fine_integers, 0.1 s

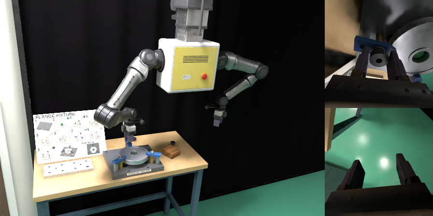R 93 -354 177, 0 0 -100, 64 -76 0, 66. L 146 289 118, 0 1 -100, -100 -10 0, 38. Base. Camera -1324 753 945, 84 -39 -37, -40 -92 7
9285,-35388,17656,-29480,-10776,24,6556,14635,28880,11831,-23262,21056,115,3804,0,0,0

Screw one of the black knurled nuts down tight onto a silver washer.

9284,-35372,17652,-29478,-10775,23,6556,14628,28887,11833,-23077,21257,115,3004,-3,-4,-1
